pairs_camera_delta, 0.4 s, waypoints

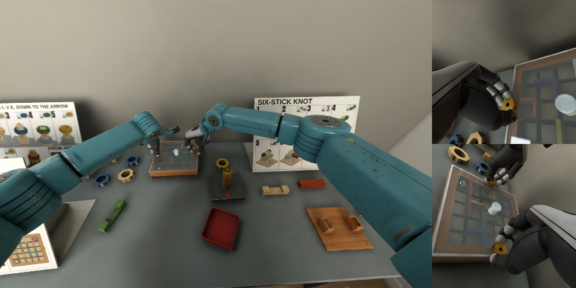R -88 29 636, 1 75 66, -86 -33 39, 18, tips 16 30 124, 23 63 125, 6 63 124. L -259 35 629, 0 75 66, 63 51 -58, 17, tips 15 -30 124, 24 -63 125, 6 -62 124. Base. Head -14 41. Camera 500, 0 -75 -66

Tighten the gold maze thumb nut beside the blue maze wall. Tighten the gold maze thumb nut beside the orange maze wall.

R: position x=-1 y=-1 z=+0 rotation rx=-0.1 ry=+31.4 rz=+27.4 grip=-16 thumb thumb_x=+1 thumb_y=+19 thumb_z=-5 index index_x=-1 index_y=-8 index_z=-2 middle middle_x=+0 middle_y=-9 middle_z=-3 | L: position x=+0 y=+0 z=+0 rotation rx=-0.1 ry=+31.3 rz=+27.2 grip=-15 thumb thumb_x=+2 thumb_y=-18 thumb_z=-6 index index_x=-1 index_y=+9 index_z=-3 middle middle_x=+0 middle_y=+7 middle_z=-3 | base forward=+0 left=+0 turn_left=+0.0
